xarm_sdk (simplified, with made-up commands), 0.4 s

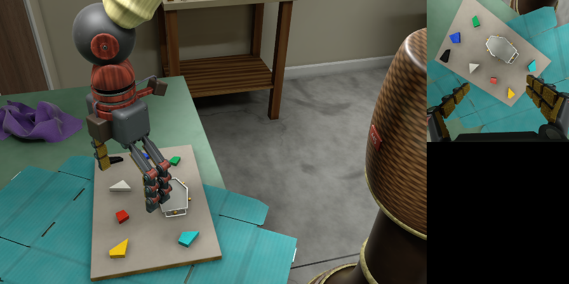R 680 170 98, 0 0 -100, -78 62 0, 130. Camera 516 671 584, 3 -79 -61, -100 -4 0
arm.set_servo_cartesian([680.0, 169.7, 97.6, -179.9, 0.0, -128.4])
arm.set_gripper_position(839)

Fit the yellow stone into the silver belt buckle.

arm.set_servo_cartesian([693.7, 243.4, 64.4, -179.7, 0.1, -93.7])
arm.set_gripper_position(520)
